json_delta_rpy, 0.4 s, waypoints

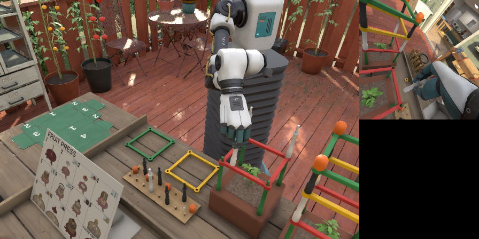R 618 -419 374, 2 0 -100, 97 -22 1, 5, tips 15 34 124, 25 55 126, 6 53 125, -10 43 56, -22 42 51. Base. Camera 1103 -754 869, -76 26 -59, 32 95 0

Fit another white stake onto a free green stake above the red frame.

{"arm": {"position": {"x": 69.0, "y": 63.3, "z": 16.1}, "rotation": {"roll": 0.0, "pitch": 0.5, "yaw": 0.4}, "grip": 0.00, "thumb": {"thumb_x": 1.3, "thumb_y": 10.8, "thumb_z": -3.2}, "index": {"index_x": -1.8, "index_y": -6.5, "index_z": -2.3}, "middle": {"middle_x": -0.6, "middle_y": -3.2, "middle_z": -2.1}, "ring": {"ring_x": -0.3, "ring_y": -0.6, "ring_z": 0.0}, "little": {"little_x": 0.6, "little_y": -0.4, "little_z": 0.4}}, "base": {"forward": -0.6, "left": 0.0, "turn_left": 0.0}}
